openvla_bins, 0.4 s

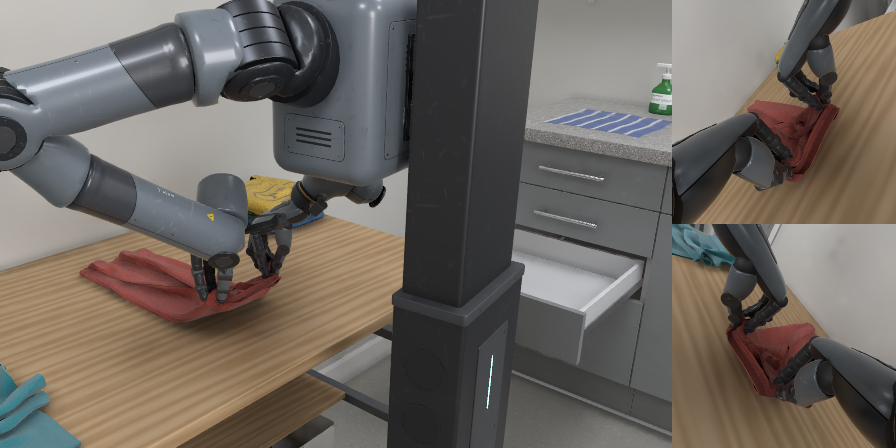R -115 80 1313, -3 93 36, -97 -11 20, 0, tips 15 43 124, 24 56 126, 6 59 124, -13 49 121. L -192 114 1223, -1 93 36, 38 34 -86, 0, tips 15 -39 123, 24 -52 125, 6 -54 125, -13 -48 121. Base. Camera 1394, 2 -94 -34

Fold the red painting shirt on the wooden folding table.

109 96 133 128 128 127 0 128 128 128 128 128 128 128 128 128 128 128 128 109 96 133 126 130 128 0 128 128 128 128 128 128 128 128 128 128 128 128 128 128 128
